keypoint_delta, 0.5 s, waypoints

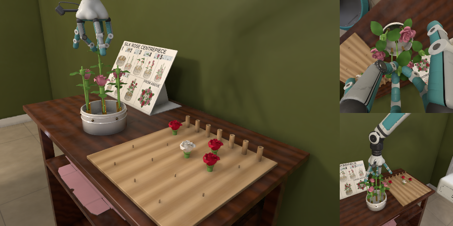R -243 121 869, 3 100 5, 72 -6 69, 13, tips 0 -6 146, 90 -30 145, 12 14 146, -12 13 146, -100 -33 140. Base. Camera 418, 1 37 93, 100 -3 0

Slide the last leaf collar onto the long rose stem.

R500500500497500497503500503t500499500i500500500m500501500r500501500l500500500 B500500500
